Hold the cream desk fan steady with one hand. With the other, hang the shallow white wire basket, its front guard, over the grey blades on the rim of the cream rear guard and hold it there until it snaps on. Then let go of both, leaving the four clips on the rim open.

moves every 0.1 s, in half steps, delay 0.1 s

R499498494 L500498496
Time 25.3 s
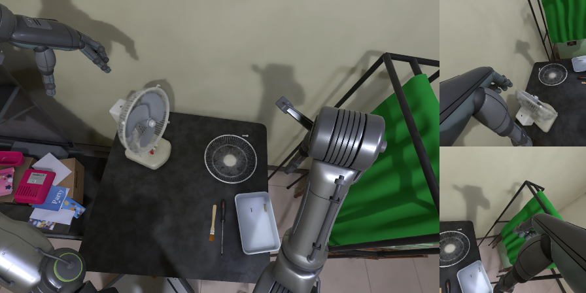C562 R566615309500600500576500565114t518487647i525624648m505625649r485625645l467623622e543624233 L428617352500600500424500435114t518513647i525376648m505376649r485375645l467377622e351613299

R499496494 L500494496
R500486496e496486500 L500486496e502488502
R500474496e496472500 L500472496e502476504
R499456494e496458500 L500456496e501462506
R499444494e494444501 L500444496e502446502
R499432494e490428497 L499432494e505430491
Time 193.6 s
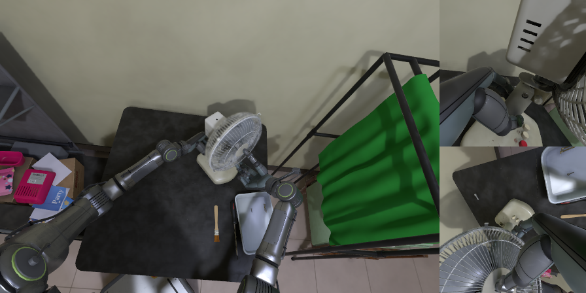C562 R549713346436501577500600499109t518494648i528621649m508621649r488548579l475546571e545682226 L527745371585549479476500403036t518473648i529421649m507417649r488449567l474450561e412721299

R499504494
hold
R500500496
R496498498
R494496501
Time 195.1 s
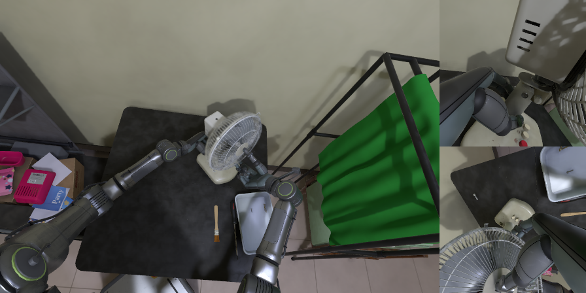C562 R549713347437501577499600498110t518494648i528621649m507622649r488548579l475546571e545681227 L527745371585549479476500403036t518473648i529421649m507417649r488449567l474450561e412721299

Ri499499501
hold
Rt502501500m500498501
hold
hold
Rt500503501i501500500m500499500
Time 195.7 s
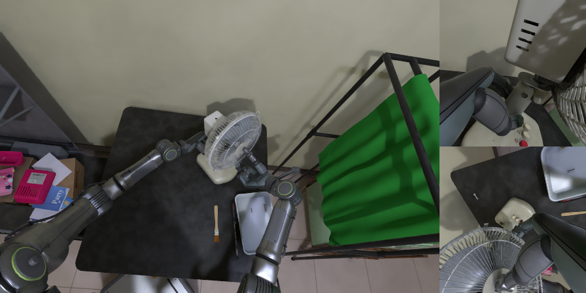C562 R549712347437501577498600498110t518494648i528622649m508622649r488548579l475546571e545680227 L527745372585549479476500403036t518473648i529421649m507417649r488449567l474450561e412721299

Rt500502501i500499500
Rt500505501i500498501m500498500r500501498l500500498
Rr500500496l501500497
hold
Rr500500496l501501497
hold
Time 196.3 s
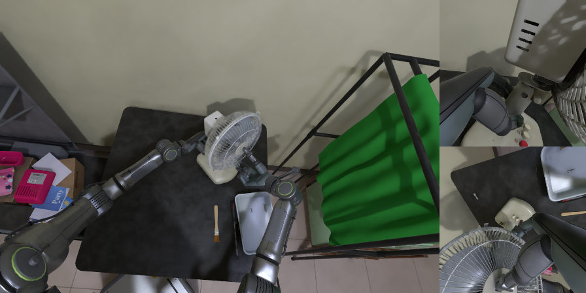C562 R549712347437500577498600498109t518495648i528622649m508622649r488548575l475547568e545680227 L527745371585549479476500403036t518473648i529421649m507417649r488449567l474450561e412721299

hold
Rr500501498l500501499
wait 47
R497496492502498498500t500503501r499500500
R500498486503498496500t500500501i500499500m500498500r500500502l500499502
R500502484t500497500m500499500
R498502486504498498500t499496499r500500502
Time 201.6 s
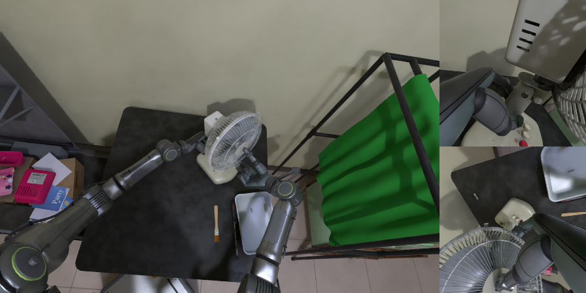C562 R549713347436500577499600499109t519495649i528622649m508622649r488549573l475548566e545681227 L527745371585549479476500403036t518473648i529421649m507417649r488449567l474450561e412721299

R497504490t499495499r500500502l500500502
R497504492502500502500r500500502l500500502
R499502492502500502500t500499500r500500502l500500502
Rr500500502
Rr500500502l501500501
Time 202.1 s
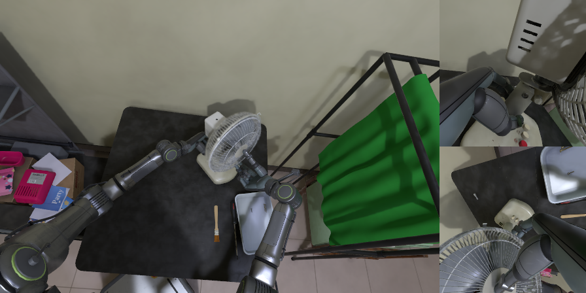C562 R549714345436499577499600500114t518489648i528622649m508622649r488549576l474547569e545684225 L527745371585549479476500403036t518473648i529421649m507417649r488449567l474450561e412721299

Rr500499502l501499501
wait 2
Ri500499501m500498501
hold
R497496494i500498501
hold
R497496494
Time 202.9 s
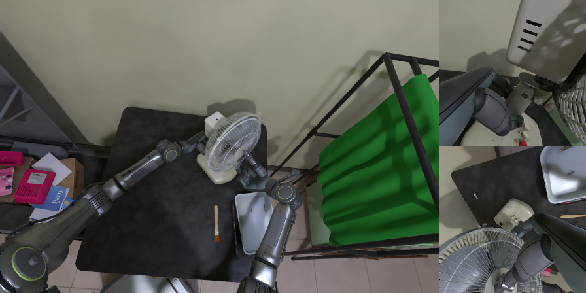C562 R549714345436499577499600501114t518490648i528622649m508622649r488548578l475546571e545684225 L527745371585549479476500403036t518473648i529421649m507417649r488449567l474450561e412721299

hold
hold
R497500494
R495504495502500502500i499498500m499498500
R495508495i499499499
R493510495504502502500
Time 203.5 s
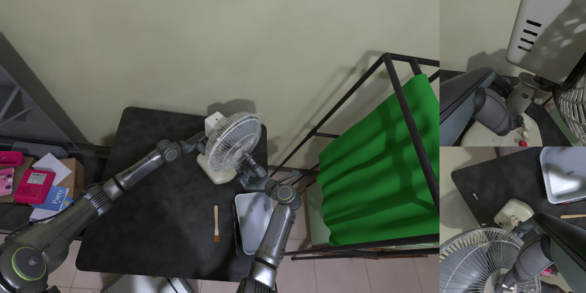C562 R549714345436499577499600501112t518490648i528620650m507621650r488548578l475546571e545685225 L527745371585549479476500403036t518473648i529421649m507417649r488449567l474450561e412721299

R493512495m500499499
R493512495504500502500
R496510497504500503500m501500499
R498510496i500499501m501500500
hold
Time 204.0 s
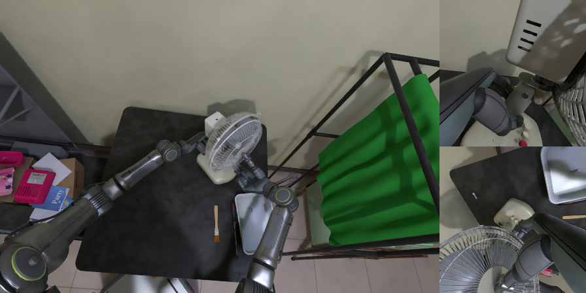C562 R548717345436496577498600503113t518490648i528621648m507620648r488548578l475546571e544686224 L527745371585549479476500403036t518473648i529421649m507417649r488449567l474450561e412721299

Ri501500501m500501501
R499502494502500502500
R501504492507500505500
R503506490509500507500
R505508489511500507500
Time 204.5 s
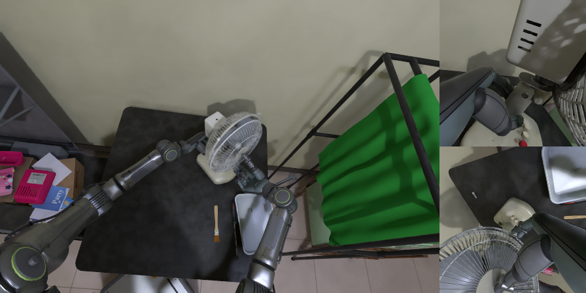C562 R548719344436493577495600505113t518490648i529621649m508621649r488548578l475546571e544686224 L527745371585549479476500403036t518473648i529421649m507417649r488449567l474450561e412721299

R505508487511500507500
R505508487509500509500
R503508488509502509500
R505506489509502509500
R503508490511500507500
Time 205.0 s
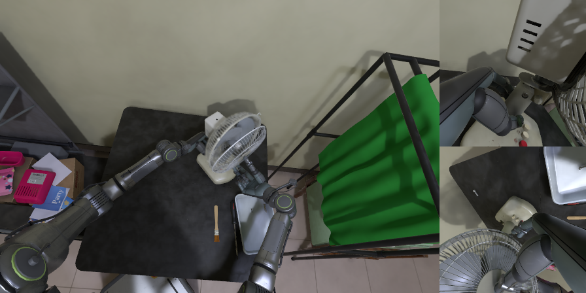C562 R549720343437484576490599512113t518490648i529621650m508621649r488548578l475546571e545688222 L527745371585549479476500403036t518473648i529421649m507417649r488449567l474450561e412721299

R505506489509500507500
R503504492507500505500t500501500
hold
hold
hold
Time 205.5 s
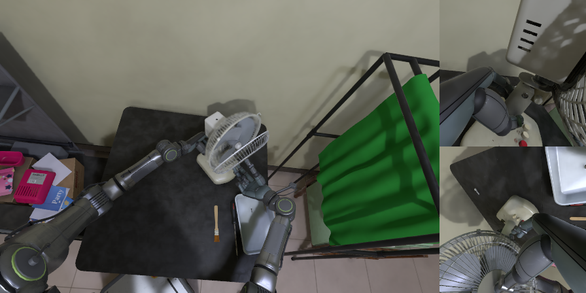C562 R550722342438478575486598517113t518491648i529621650m508621649r488548578l475546571e547688221 L527745371585549479476500403036t518473648i529421649m507417649r488449567l474450561e412721299

hold
hold
hold
R495496495
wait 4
R494496499
R490496503t500499500
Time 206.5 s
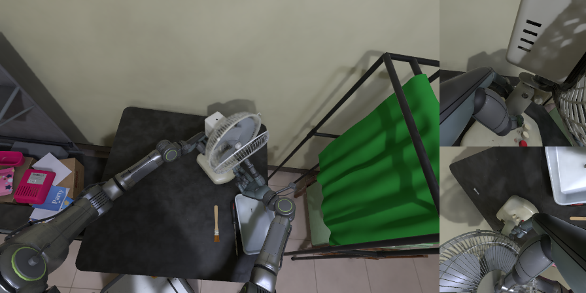C562 R550722342438478575486598517113t518491648i529621650m508621649r488548578l475546571e546688221 L527745371585549479476500403036t518473648i529421649m507417649r488449567l474450561e412721299

R487498508
R487498508
R487500508t500501500 Li496522492m500522492
R487500508
R487498510t500502501
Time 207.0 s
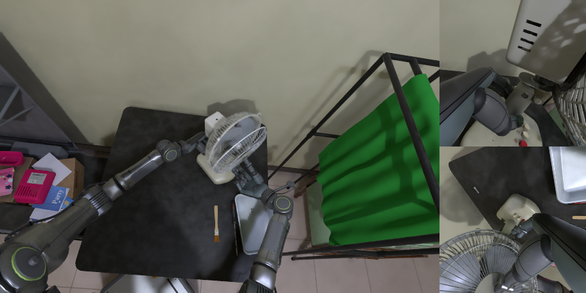C562 R548722344438478575486597517114t518489647i529621650m508621649r488548578l475546571e546686223 L527745371585549479476500403036t518473648i528421649m508417649r488449567l474450561e412721299

R487498508
hold
hold
hold
hold
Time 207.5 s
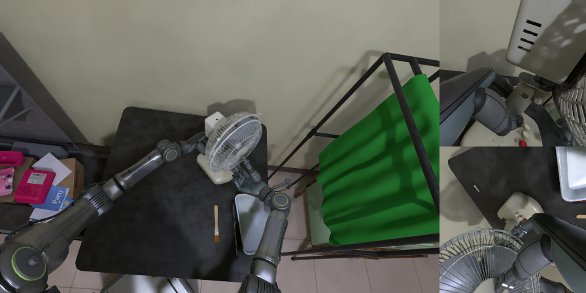C562 R546723346438478575486597517113t518490648i529621650m508621649r488548578l475546571e546681227 L527745371585549479476500403036t518473648i528421649m509417649r488449567l474450561e412721299

hold
hold
hold
R495494493
hold
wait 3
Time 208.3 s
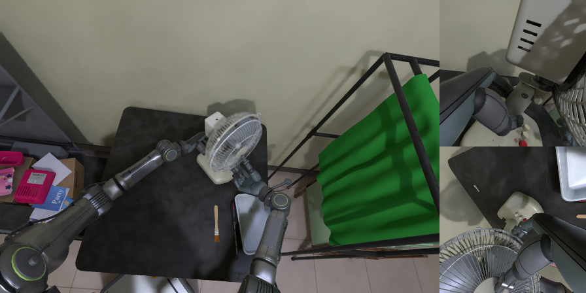C562 R546722346438478575486598517113t518491648i529621650m508621649r488548578l475546571e546682226 L527745371585549479476500403036t518473648i528421649m509417649r488449567l474450561e412721299

R497492494502498500500
R499488494502498502500
R500486496
R497486494
hold
R497488492t500506502i499497501m500496500r500500499l500500499 Li498521493
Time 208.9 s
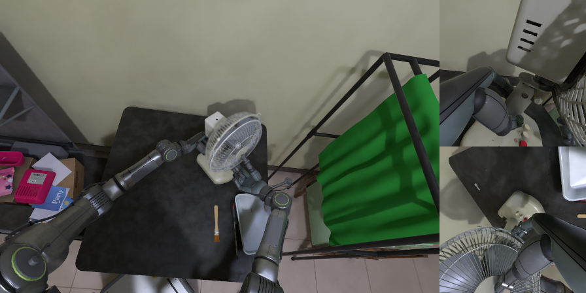C562 R546722347438477575485597518113t518491648i529621649m508621649r488548578l475546571e547679228 L527745371585549479476500403036t518473648i528421649m509417649r488449567l474450561e412721299

R499490490502500500500t500513503i499493502m500493501r500500496l500500497
Rt500516503i499491502m500491500l501500497
R501492488r500500496l501501497
R501490488m500494500r500500497l501501497
R501490488t500504500i500497500m500497500r500500497l501501497
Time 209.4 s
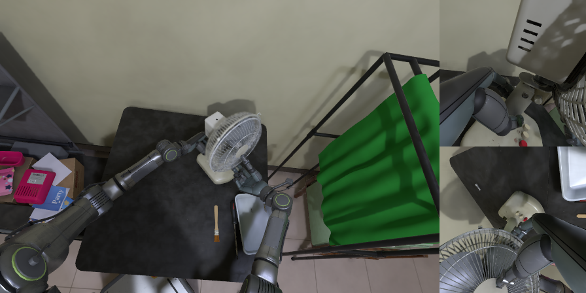C562 R547721346438476574485597518098t518501650i528616651m507616649r489548575l475546568e547681226 L527745371585549479476500403036t518473648i529421649m509417649r488449567l474450561e412721299

R501492488502500502500t500499500i500498500m500498500r500500497l500501497
R503492488t500496499i500500499m500499500r500501497l500500497
R503492488t500495499m500501500l500501498
R503490490t500495499r499502499l500501499
R501488490t500492498i500504499m500505500r499499507l500499506
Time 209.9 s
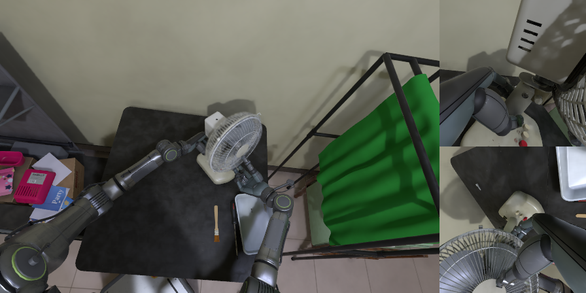C562 R548720345438475574484597519098t518500650i528616650m507616649r489548570l475548563e547683225 L527745371585549479476500403036t518473648i529421649m509417649r488449567l474450561e412721299

R501486492t500492499i500506500m500506500
R501486492m500506500r500499506
R501486492i500502500r500500503l500500502
R501486492l500500502
R501486492m500499500r500500502
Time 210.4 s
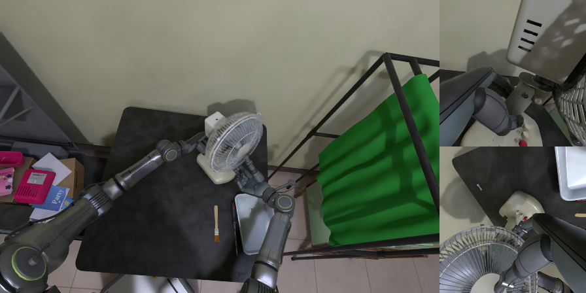C562 R548719345438475574484597519114t518490647i528624648m507624649r488548577l474547569e547685224 L527745371585549479476500403036t518473648i529421649m509417649r488449567l474450561e412721299

Rt500500501i500498501m500498500
R499488494i500497501
Ri500496501m500497499
Ri500496501m500498500
Ri500496501
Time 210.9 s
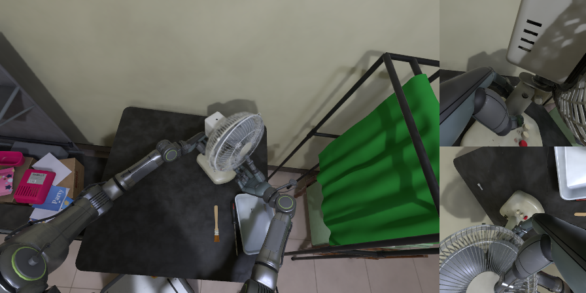C562 R549717344438475574484597519114t518490648i528623649m507622649r488548579l474547571e547686223 L527745371585549479476500403036t518473648i529421649m509417649r488449567l474450561e412721299

hold
hold
Ri500497501
R497496494
R497496494500500498500 Lt505457484m498522492
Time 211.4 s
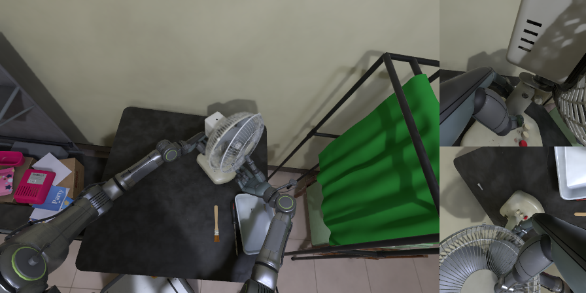C562 R549717344438475574484597519113t518490648i528622649m507621649r488548579l474547571e547686223 L527745371585549479476500403036t518473648i529421649m509417649r488449567l474450561e412721299

R496498497498500498500i500496501
hold
R496498498498500496500
R496498497498500496500
R496498497498500496500
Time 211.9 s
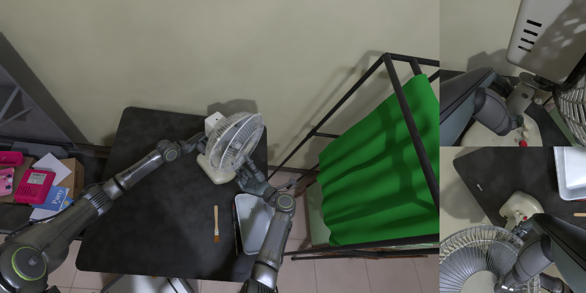C562 R549718345437477575485597518113t518490648i528620650m507621649r488548579l474547571e547685223 L527745371585549479476500403036t519473648i529421649m508417649r488449567l474450561e412721299

R494498499498500498500i500499500
R494498499498500498500
R494498499498500498500
R494498499496500498500
R494498499i500499501
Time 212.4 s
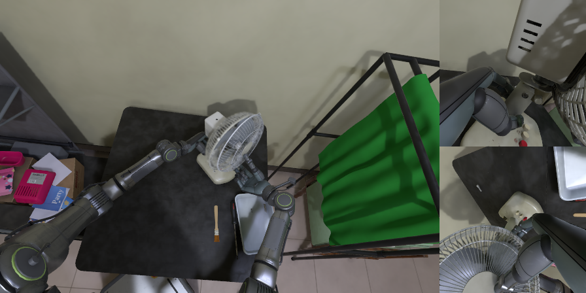C562 R548718345437479575487598516113t518490648i528620649m507621649r488548579l474547571e546684224 L527745371585549479476500403036t519473648i529421649m508417649r488449567l474450561e412721299

R494496499498500496500
R494496499498500496500
R494496499
R494496499
hold
